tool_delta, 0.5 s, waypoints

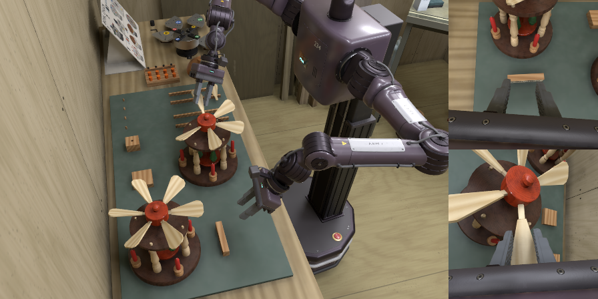R -82 885 1073, -24 77 -59, -79 -51 -34, 30. L 52 931 659, -61 79 -6, -9 0 100, 37. Base. Camera 1127, 0 72 69, 100 0 0

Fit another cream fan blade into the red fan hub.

R505500504500500500470 L500500500 B500500500
